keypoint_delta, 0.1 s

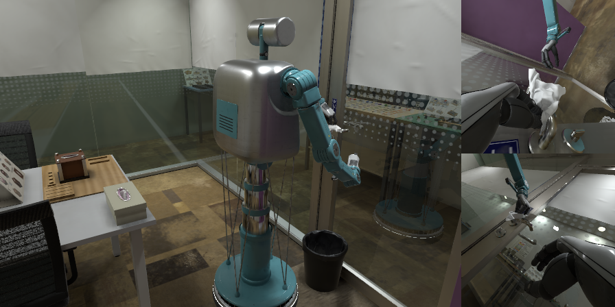R 641 656 1635, 37 50 78, 22 -87 45, 30, tips 15 24 124, 24 69 126, 7 70 125. L 588 509 1897, 37 91 21, -49 0 87, 0, tips 13 -43 125, 21 -49 125, 3 -49 126. Base. Camera 1517, -1 34 94, 100 2 0

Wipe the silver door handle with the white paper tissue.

R500500500499504497501496501t500500500 L507501485499501500499501500t503482494i499510496m502507497 B500500500
